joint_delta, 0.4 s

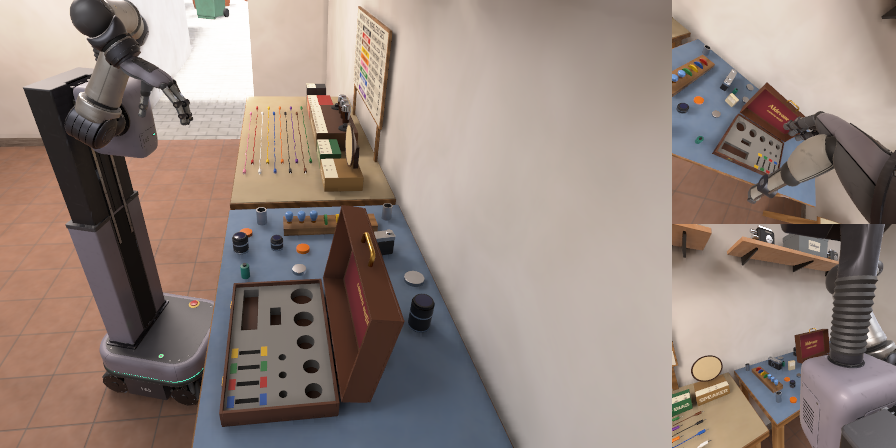R joints 152 -16 -77 89 -114 85 111, 413 -362 497, 0 0 -100, 100 0 0, 81, tips 13 -10 103, 18 89 104, 3 90 105, -11 90 102. Torso joints 833. Base. Camera 884 -1127 803, -12 82 -56, 98 17 4

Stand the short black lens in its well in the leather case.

R500498500501500500501500 B555393632
